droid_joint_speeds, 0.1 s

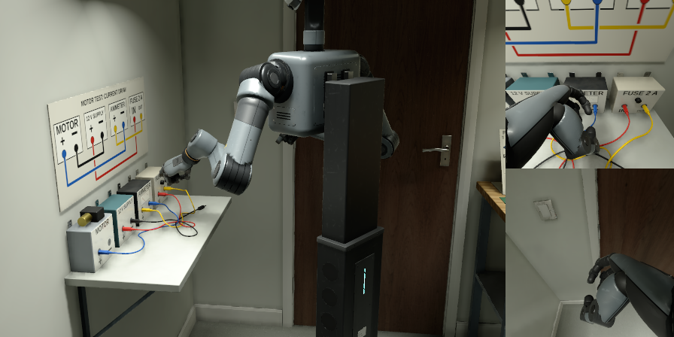R joints -22 22 -14 131 -16 -69 106, 472 -300 1114, 56 33 -76, 36 -92 -13, 11, tips 17 27 108, 26 66 109, 6 44 75, -13 41 67. L joints -17 38 -28 126 -13 -65 112, 474 241 1068, 41 -38 -83, -58 -81 8, 12, tips 17 -27 107, 26 -66 109, 6 -43 75, -13 -40 67. Torso joints 899. Base. Camera -1014 1316 1611, 69 -67 -27, -70 -71 -1

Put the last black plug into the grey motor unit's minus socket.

[0.00, 0.00, 0.00, 0.00, 0.00, 0.00, 0.00, 0.89, 0.000, 0.000, 0.000, 0.000, 0.000, 0.000, 0.000, 0.000, 0.000, 0.000, 0.000, 0.000, 0.22, 0.06, -0.34, -0.20, 0.08, 0.21, -0.36, 0.88, 0.000, 0.000, 0.000, 0.000, 0.000, 0.000, 0.000, 0.000, 0.000, 0.000, 0.000, 0.000, -0.001, 0.000, 0.000, 0.00]
